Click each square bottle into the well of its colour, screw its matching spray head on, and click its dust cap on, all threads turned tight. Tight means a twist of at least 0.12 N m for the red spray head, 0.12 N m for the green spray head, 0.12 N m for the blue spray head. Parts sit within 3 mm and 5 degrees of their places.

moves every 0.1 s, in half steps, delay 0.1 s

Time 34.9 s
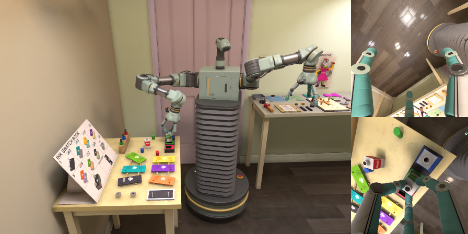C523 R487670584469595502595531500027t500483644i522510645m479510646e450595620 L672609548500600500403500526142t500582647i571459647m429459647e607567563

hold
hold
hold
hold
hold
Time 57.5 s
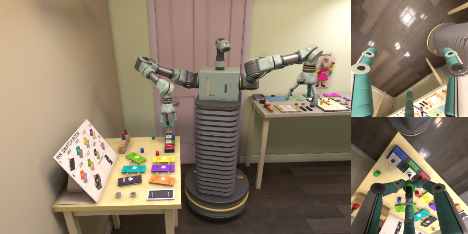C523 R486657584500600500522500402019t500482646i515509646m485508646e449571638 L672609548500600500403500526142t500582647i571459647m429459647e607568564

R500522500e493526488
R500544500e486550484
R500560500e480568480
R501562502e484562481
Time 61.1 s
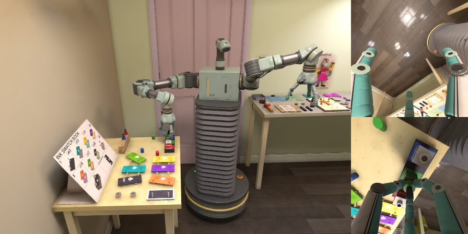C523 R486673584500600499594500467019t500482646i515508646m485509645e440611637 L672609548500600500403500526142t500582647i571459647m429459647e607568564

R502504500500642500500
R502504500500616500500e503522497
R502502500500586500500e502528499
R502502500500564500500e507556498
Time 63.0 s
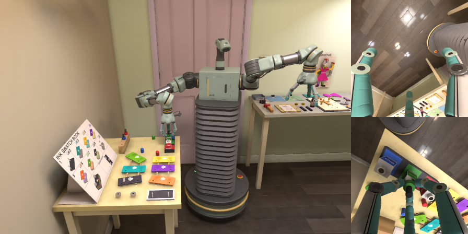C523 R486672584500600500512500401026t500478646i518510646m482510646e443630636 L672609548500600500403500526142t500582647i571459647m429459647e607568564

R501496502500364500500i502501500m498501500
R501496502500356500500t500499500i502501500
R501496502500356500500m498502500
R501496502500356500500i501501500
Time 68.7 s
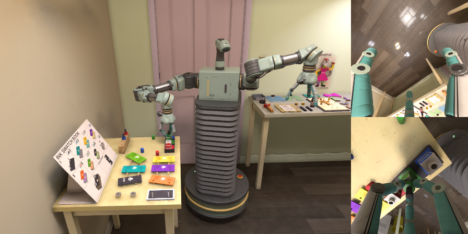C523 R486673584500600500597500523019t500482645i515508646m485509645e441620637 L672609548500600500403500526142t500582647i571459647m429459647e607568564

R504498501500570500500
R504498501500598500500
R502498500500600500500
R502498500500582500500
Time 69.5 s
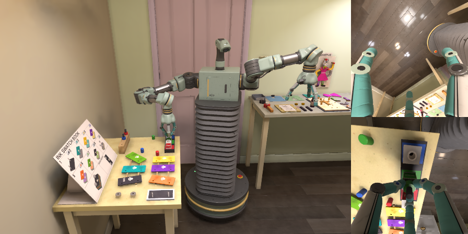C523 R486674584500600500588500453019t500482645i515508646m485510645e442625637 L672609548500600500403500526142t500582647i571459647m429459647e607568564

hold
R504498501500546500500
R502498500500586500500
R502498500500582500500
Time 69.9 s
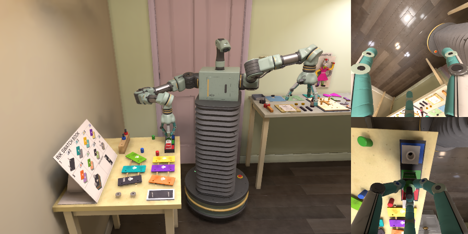C523 R487674584500600500582500442019t500482645i515508646m485510645e442626637 L672609548500600500403500526142t500582647i571459647m429459647e607568564

R502498500500548500500
Ri475492485m520485486
hold
Ri474494485m519483486
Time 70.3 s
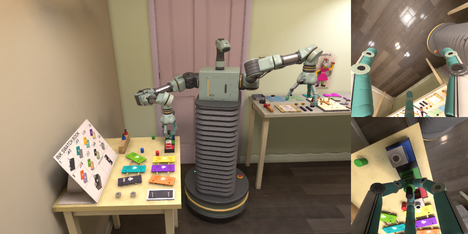C523 R486674584500600500562500421019t500482645i516507646m486512645e442628637 L672609548500600500403500526142t500582647i571459647m429459647e607568564

R502498500500508500500
R502498500500542500500
R502498500500574500500m519482486
R502498500498570500500
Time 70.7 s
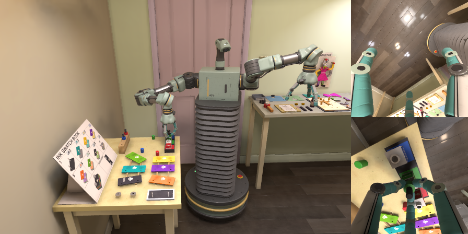C523 R487674584500600500551500414019t500482645i516507646m486512645e443629637 L672609548500600500403500526142t500582647i571459647m429459647e607568564

Ri473496486m518480486
R502496500500516502500
Rt501519490i473499486m516477486
hold
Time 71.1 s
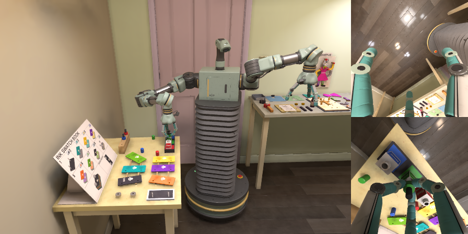C523 R487674584500600500529500404019t500482645i515505645m487513645e443630637 L672609548500600500403500526142t500582647i571459647m429459647e607568564

hold
R500494502t501515492i481494490m515484489
R500492502t500505498i493499498m504494498
R500488502t500499500i501500500m499500500
R502486500500496500500t500498500i501501500m498501500
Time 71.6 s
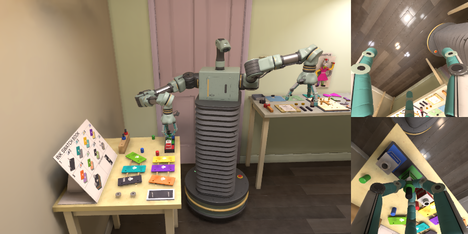C523 R487673584500600500529500404020t500481646i516507646m487514645e443630637 L672609548500600500403500526142t500582647i571459647m429459647e607568564

R501488502500462500500t500497500i502502499m497501500
R501492502500424500500
R500496502500396500500
R500498502500394500500
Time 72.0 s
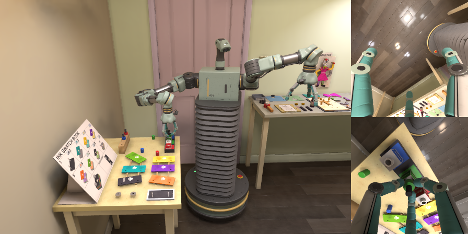C523 R487672584500600500553500415026t500478646i518509645m485515646e442627637 L672609548500600500403500526142t500582647i571459647m429459647e607568564

R501498502500424500500
R501498502500460500500
hold
hold
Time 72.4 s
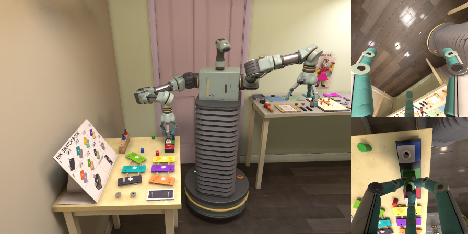C523 R486672584500600500583500444027t500478646i518509645m484515646e442624637 L672609548500600500403500526142t500582647i571459647m429459647e607568564

hold
R501498502t500503500i498501501m499494501
R501500502t500504500i497500501m500494501
hold
R501502502t500499500i499500500m503496500
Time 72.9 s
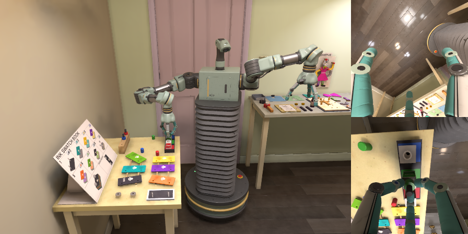C523 R486672584500600500583500444024t500480646i517510646m483511647e442625637 L672609548500600500403500526142t500582647i571459647m429459647e607568564

R501504502t500506497i492495496m509494495
R501506502500504500500t500514493i483490490m518489489
R501504502500524500500t500520490i476486484m524486483
R501502502500548500500i477487485m523487485
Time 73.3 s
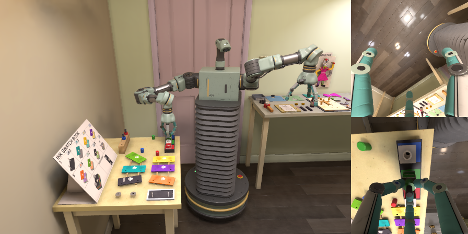C523 R486673584500600500582500443020t500481645i516509645m485509646e442625637 L672609548500600500403500526142t500582647i571459647m429459647e607568564

R501502502500568500500
R501502502500572500500m521485486
R501500502500552498500i476490486m519483487
hold
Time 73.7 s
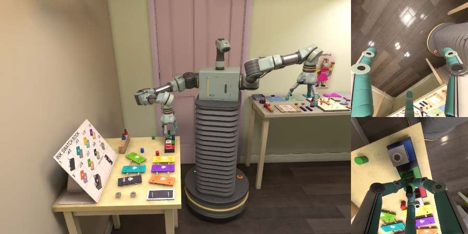C523 R486673584500600499557500418019t500482645i517505645m489513645e442628637 L672609548500600500403500526142t500582647i571459647m429459647e607568564

Ri473494486m515479487
hold
R503498503500502500500i473495486m514477487
hold
Ri473496486m514476487
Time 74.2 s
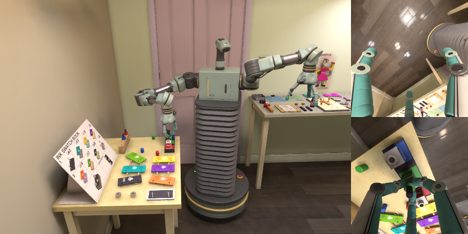C523 R486673584500600500551500414019t500482645i517504645m489514645e443628637 L672609548500600500403500526142t500582647i571459647m429459647e607568564

R501498502500506500500
R501498502500532500500i473497486m514475485
R500498502500556500500
R500498502500552500500
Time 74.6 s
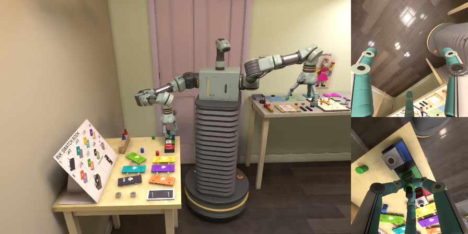C523 R487673584500600500543500410019t500482645i516504645m488513646e443629637 L672609548500600500403500526142t500582647i571459647m429459647e607568564

R500498502500532502500i474499487m514473485
hold
Rt501519490i474502487m512471484
hold
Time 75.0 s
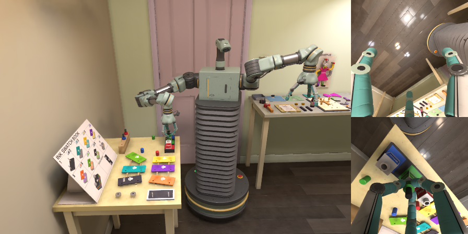C523 R487673584500600500526500403018t500482645i515503644m489514645e443630637 L672609548500600500403500526142t500582647i571459647m429459647e607568564

R498498501500502500500t501514493i480499491m512477488
Rt500505498i494500498m505493497
R498500501t500499500i501500500m499500500
R498498501t500498500i502501500m498501500
R498494501t500497500i502502500m496500500
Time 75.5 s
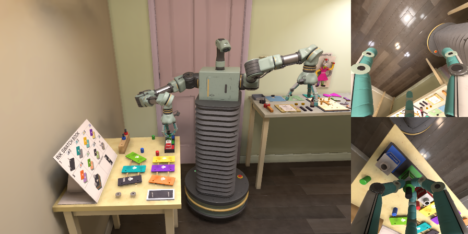C523 R487673584500600500526500403022t500480646i517503645m489516645e443630637 L672609548500600500403500526142t500582647i571459647m429459647e607568564

R500476502t500496500i502503500m496501500
R498454501500496500500t500493500i506508501m490501501
R487428503500468500500i507509501m491499501
R470414503500434500500i504508501
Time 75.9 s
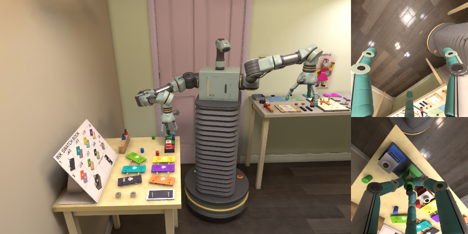C523 R486669584500600500527500404033t500475646i521508645m482517646e442626636 L672609548500600500403500526142t500582647i571459647m429459647e607568564

R441426503500402500500t500499501i501504501m496498501e476408529
R418450504500386500500e473418549
R400474503500380500500
R394490502500376500500
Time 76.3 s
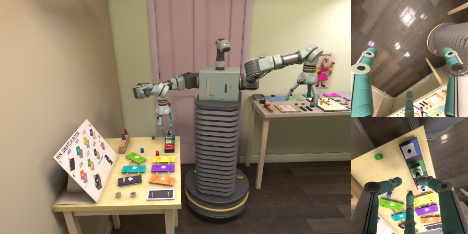C523 R476658584500600500574500433039t500473647i524514646m476515647e438612644 L672609548500600500403500526142t500582647i571459647m429459647e607568564

R392500501500376500500
R394506504500374500500t500499500
R396508504498374500500
R396510504498374501500
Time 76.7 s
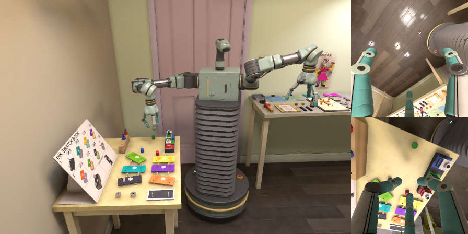C523 R457658584501600500600499499040t500472647i524514646m476515647e436608652 L672609548500600500403500526142t500582647i571459647m429459647e607568564

R394510504498374501500
R394512502500374502500
R394512502500374502500
R398512503500376502500
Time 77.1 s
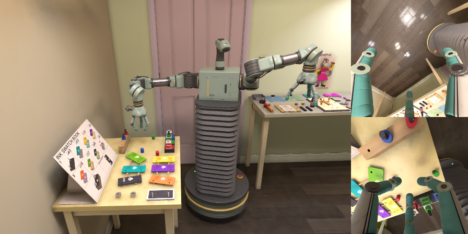C523 R438661585501600500574499567040t500472647i524514646m476515647e435607655 L672609548500600500403500526142t500582647i571459647m429459647e607568564

R400510503498378501500
R404508502498382501500
R417506501500392502500
R434502502500408502500
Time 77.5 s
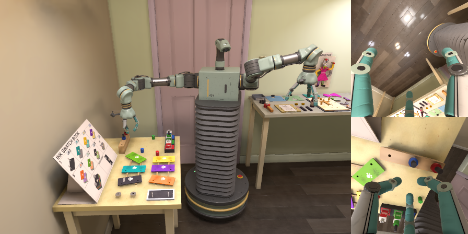C523 R421663585501600500512500599040t500472647i524514646m476515647e435605654 L672609548500600500403500526142t500582647i571459647m429459647e607568564

R460498502500440502500
hold
R498496501
hold
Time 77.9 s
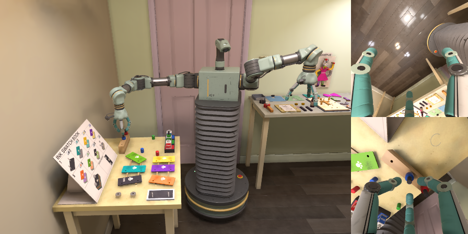C523 R414664585500600500479500598040t500472647i524514646m476515647e436605653 L672609548500600500403500526142t500582647i571459647m429459647e607568564

R503496503500500500500
hold
hold
R504516501t500501500m501499500
R504534499t500505498i494497498m506496497
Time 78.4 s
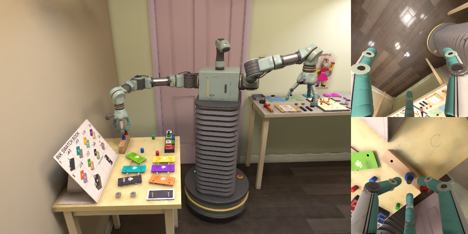C523 R414664585500600500478500598040t500472647i524514646m476514647e436605653 L672609548500600500403500526142t500582647i571459647m429459647e607568564

R504550501t500502500i499499500m501499500
R502548500t500505499i494497498m506496498
R502538500t500498501i501501501m498501501
R502524500t500499501
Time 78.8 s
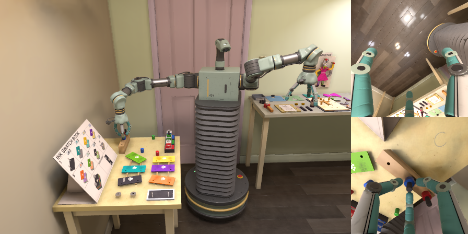C523 R414673585500600500478500598031t500476646i520512645m480511646e436609652 L672609548500600500403500526142t500582647i571459647m429459647e607568564

R504510501
hold
hold
hold
R501498502t500506499i496498500m504498500
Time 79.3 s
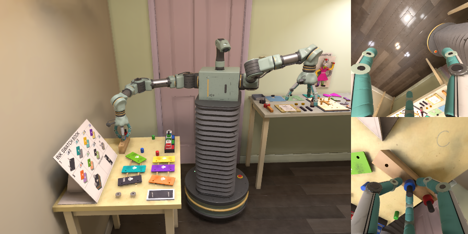C523 R414675585500600500478500598036t500474647i522513646m478513646e436609652 L672609548500600500403500526142t500582647i571459647m429459647e607568564

hold
Rt500506500i496497500m504498500
Rt500505500i496497500m504497500
Rt500504500i496497500m504497500
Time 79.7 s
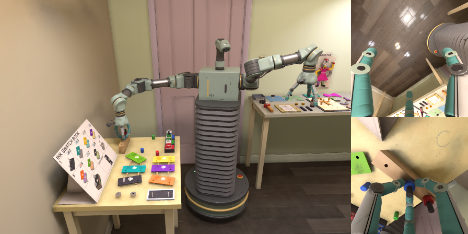C523 R414675585500600500478500598025t500481647i518510647m482511646e436609652 L672609548500600500403500526142t500582647i571459647m429459647e607568564

R503492503t500505500i496498500m504497500
R503474503t500504498i494497497m505497497
R503450503500494500500t500512494i485491491m515492491
R502418500500470500500t500518489i477486484m524487484
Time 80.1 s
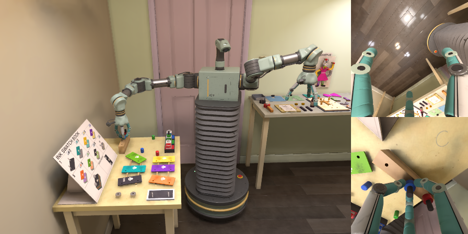C523 R414672585500600500478500598021t500483646i516509646m483510646e436608653 L672609548500600500403500526142t500582647i571459647m429459647e607568564

R506396501500440500500t500519489i476486484m524486484
R519388505500408502500i477487485
R539398510500388500500
R572430518500378500500
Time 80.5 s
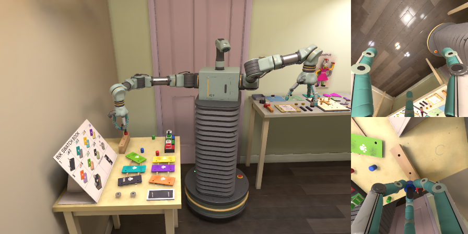C523 R416655585500600500437500578019t500484645i515509646m484510645e436600654 L672609548500600500403500526142t500582647i571459647m429459647e607568564

R599462523500374500500
R619490528500372500500
R624502530500372500500
R624508530500372500500
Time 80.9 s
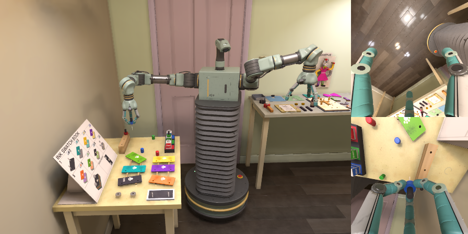C523 R434651589500600500401500513019t500484645i515509646m484510645e435599660 L672609548500600500403500526142t500582647i571459647m429459647e607568564

R625510528500372500500
R625512528500374498500e500494498
R625514528502374499500e503488486
R624514530502374499500
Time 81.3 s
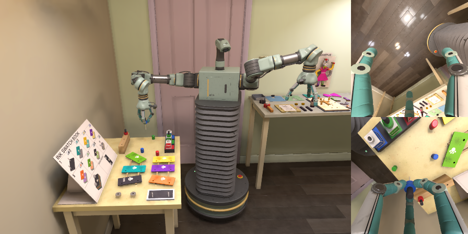C523 R455653594500600500419500441019t500484645i515509646m484510645e435598662 L672609548500600500403500526142t500582647i571459647m429459647e607568564

R624514530500374500500
R624512530500374498500
R619510528500378498500
R593506522500402498500
